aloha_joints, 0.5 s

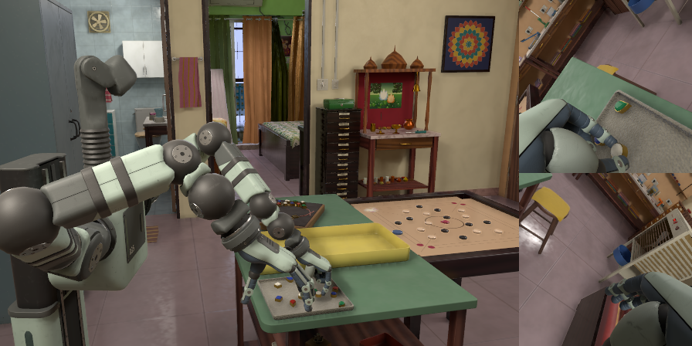R joints 163 61 42 105 70 -12 -51, 480 -363 234, 0 1 -100, 100 0 0, 81, tips 13 -10 103, 18 89 104, 3 90 105, -11 90 102. L joints 130 -10 25 92 26 -1 16, 586 45 32, 1 -2 -100, -100 -8 0, 4, tips 13 -27 104, 14 -51 106, 5 -36 59, -9 -34 52. Torso joints 621. Base. Camera 487 -1018 595, -5 97 -23, 100 5 -1
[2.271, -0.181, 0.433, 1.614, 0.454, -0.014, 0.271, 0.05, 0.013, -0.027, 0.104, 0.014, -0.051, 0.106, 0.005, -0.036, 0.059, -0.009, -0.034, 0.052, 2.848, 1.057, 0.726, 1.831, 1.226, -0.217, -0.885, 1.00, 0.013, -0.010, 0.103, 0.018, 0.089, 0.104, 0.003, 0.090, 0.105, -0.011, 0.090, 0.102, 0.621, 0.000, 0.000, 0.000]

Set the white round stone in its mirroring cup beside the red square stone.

[2.477, 0.034, 0.345, 1.825, 0.373, -0.017, 0.124, 0.00, 0.014, -0.036, 0.101, 0.015, -0.042, 0.103, 0.005, -0.036, 0.054, -0.009, -0.034, 0.049, 2.847, 1.056, 0.726, 1.830, 1.225, -0.217, -0.885, 1.00, 0.013, -0.010, 0.103, 0.018, 0.089, 0.104, 0.003, 0.090, 0.105, -0.011, 0.090, 0.102, 0.621, 0.000, 0.000, 0.000]
